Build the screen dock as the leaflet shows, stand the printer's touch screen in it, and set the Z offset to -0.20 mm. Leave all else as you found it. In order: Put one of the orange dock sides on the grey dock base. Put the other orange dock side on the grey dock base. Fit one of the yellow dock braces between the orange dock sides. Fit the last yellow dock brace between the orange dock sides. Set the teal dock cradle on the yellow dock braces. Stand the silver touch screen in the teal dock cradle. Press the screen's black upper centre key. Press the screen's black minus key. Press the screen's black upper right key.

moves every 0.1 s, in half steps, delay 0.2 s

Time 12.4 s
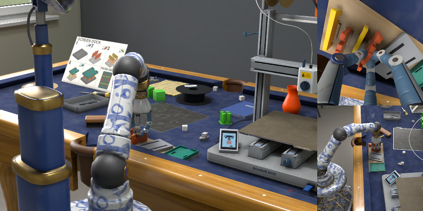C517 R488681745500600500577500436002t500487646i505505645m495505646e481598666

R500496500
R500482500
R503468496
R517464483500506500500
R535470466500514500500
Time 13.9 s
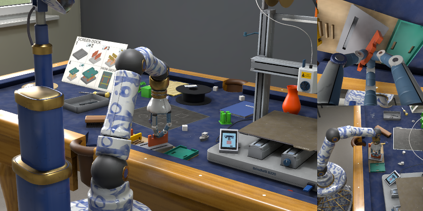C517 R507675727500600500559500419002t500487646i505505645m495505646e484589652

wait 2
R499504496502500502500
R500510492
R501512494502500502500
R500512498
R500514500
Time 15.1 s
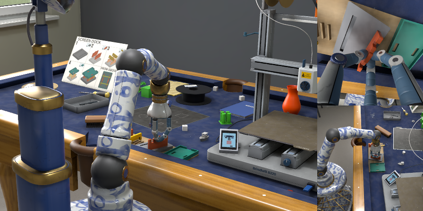C517 R507680726499600501559502419002t500487646i505505645m495505646e484589652

hold
R500504500t500516491i481488486m519488485
R500500500500500500500t500499500i499500500m501500500
Ri501500500m499500500
Rt500499500i501501500m499500500
R500500500t500499499i501500499m499500499
R500496500t500498499i502501499m498501499
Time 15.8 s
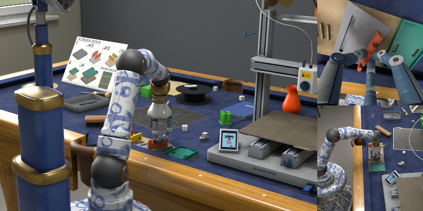C517 R507680726499600501559502419006t500485647i507506646m493506647e485589652

R500490500t500491500i510504500m489505500
R498484500t500486500i514506501m483508500
R496478501t500490500m486506500
R495476505498498498500t500497500m492503500
R492480511t500502500
R489488516m500500501
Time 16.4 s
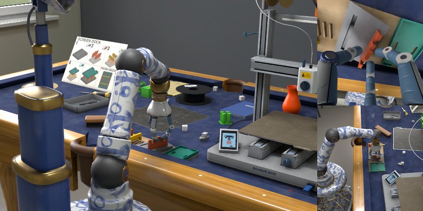C517 R507677726499600501559502419032t500472646i518511646m480512646e484589651

R489496514
R492504509i501500500
R497510504
R500514502
R500518498
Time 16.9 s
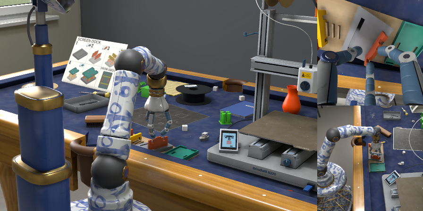C517 R504674729500600501559501420035t500474646i521513647m478513647e483590653

R502522498
R502528498
R502528498
R502528498
Ri501502502m499503502
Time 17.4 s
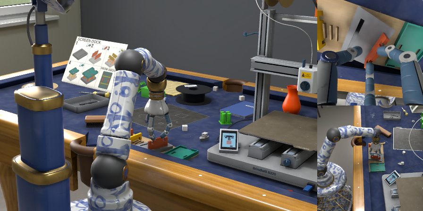C517 R504677729500600501559501420033t500474646i521511645m478511645e484590654

Ri501503503m499504503
Ri502504503
Ri502505504m499505504
hold
R500524502m499506504
R497504504i503506504m499506504
R497484506i503506504m499506504
R495472505500498500500
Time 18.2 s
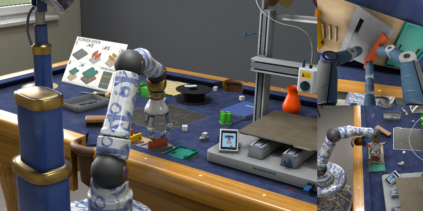C517 R504677729501600500559500420033t500474646i521511646m478511646e483590654

R489466506i501500501m499500500
R470478519500494500500i499497498m501497498
R451492531500488502500m501496498
R435500545500484500500i499497498
R423502551502484500500
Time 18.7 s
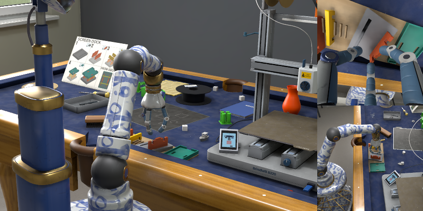C517 R500672732500600500562500422037t500474646i523515648m478515648e482590654

R421502554502482500500
R425502551500482500500
R435504543500484500500
R447506535502488500500
R467512522502488500500
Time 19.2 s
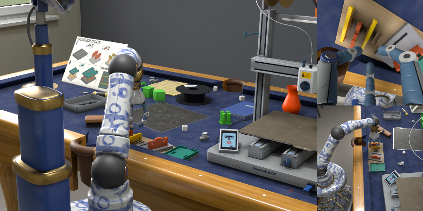C517 R480672745500600500574500432035t500474646i522513647m478513647e477596664

R484518511500488500500
R495512503
hold
hold
hold
